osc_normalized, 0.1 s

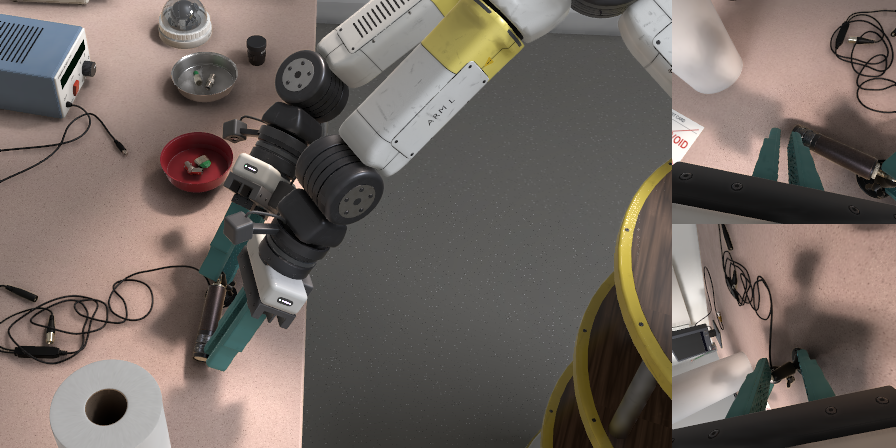R 752 223 32, 15 82 -55, -10 -54 -84, 35. L 701 332 32, 36 48 -80, 52 -82 -26, 12. Camera 404 887 996, 19 -62 -76, -94 -34 5

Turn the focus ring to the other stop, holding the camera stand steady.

[0.000, 0.000, 0.000, 0.000, 0.000, 0.000, 0.36, -0.006, -0.003, -0.008, 0.006, -0.034, 0.009, 0.77]
